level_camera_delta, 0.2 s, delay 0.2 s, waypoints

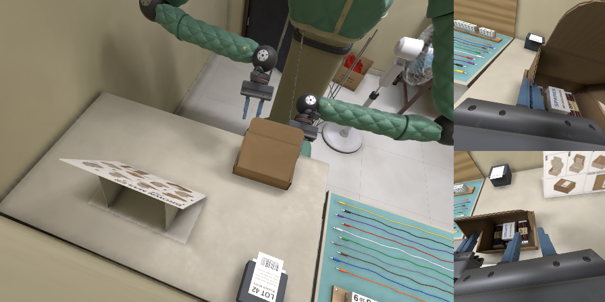R 121 659 564, -18 65 -74, -98 -3 22, 34. L 291 735 457, -27 33 -90, -96 -2 28, 2. Base. Camera 1641, 4 84 53, 100 -5 0

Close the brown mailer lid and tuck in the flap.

R489481495516475507508 L500500499501500500498 B500500500
